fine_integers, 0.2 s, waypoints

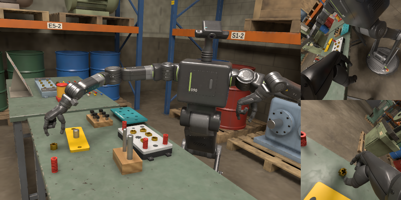R 570 -611 89, -1 1 -100, 73 -68 -1, 31, tips 15 15 124, 15 78 126, 7 43 74, -10 40 66, -21 39 60. L 254 240 208, 0 0 -100, 25 97 0, 20, tips 15 -22 124, 15 -71 126, 6 -43 74, -10 -41 66, -21 -39 60. Base. Camera 1462 186 589, -91 -32 -27, -35 94 5
56969,-61113,8912,-28739,-12438,91,3069,1520,1505,12438,1519,7835,12566,654,4315,7366,-1030,4005,6558,-2116,3904,5968,25376,23980,20836,3978,31152,11,2014,1483,-2205,12445,1524,-7133,12581,605,-4304,7440,-986,-4058,6567,-2112,-3933,5959,0,0,0

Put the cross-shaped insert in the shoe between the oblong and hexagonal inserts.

57128,-62121,3912,-28959,-12085,168,2957,1535,1537,12438,1522,7841,12565,651,4320,7324,-1035,4006,6566,-2153,3915,5914,25306,24003,20818,3844,31173,0,2010,1500,-2196,12442,1561,-7130,12577,598,-4334,7412,-993,-4044,6468,-2115,-3914,5911,-14,24,11
